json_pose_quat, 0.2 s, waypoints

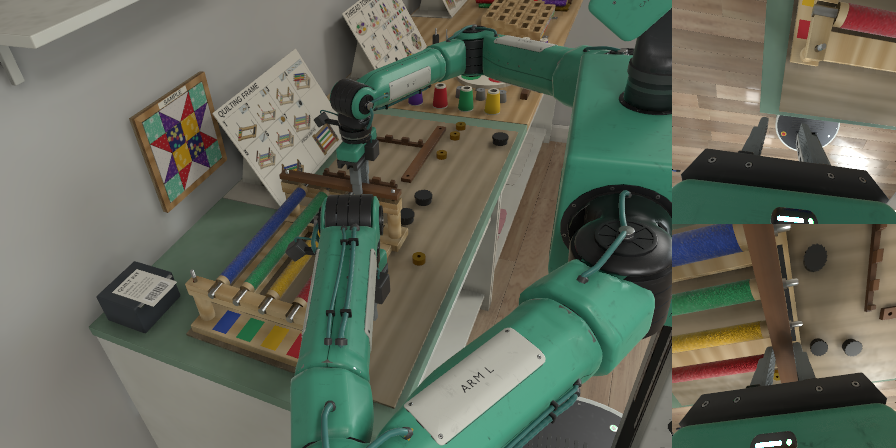R 559 -181 972, 0 0 -100, -7 -100 0, 27. L 402 240 1011, 0 0 -100, -11 -99 0, 46. Base. Camera 159 780 1677, 35 -71 -61, -92 -37 -10
{"right": {"position": [0.559, -0.181, 0.972], "rotation": [0.001, -0.999, 0.036, 0.002], "gripper": 0.027}, "left": {"position": [0.402, 0.240, 1.011], "rotation": [0.001, 0.998, -0.057, -0.001], "gripper": 0.046}, "base": [0.000, 0.000, 0.000]}

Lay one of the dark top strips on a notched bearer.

{"right": {"position": [0.557, -0.183, 0.971], "rotation": [0.001, -0.999, 0.035, 0.000], "gripper": 0.000}}
